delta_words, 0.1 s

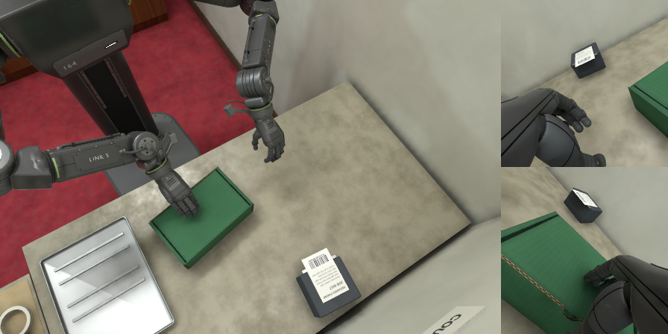R -157 867 285, 5 100 -6, 68 -8 -73, 81, tips 13 -7 104, 17 86 105, 3 89 105, -10 86 103, -24 85 87. L 54 819 398, -14 97 -17, -66 4 75, 36, tips 13 -14 104, 18 -62 105, 3 -64 105, -11 -63 102, -23 -68 92. Base. Camera 950, 2 92 40, 100 -3 0

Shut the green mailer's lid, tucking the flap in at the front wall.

R down 2 tipaway 0 close 1t500500500i500500500m500494501r500499500l500500500 L right 50 up 2 away 38 tipaway 3 cw 4 tipright 6 close 5t500497500i500502500m500503500r500502500l500505500 B500500500
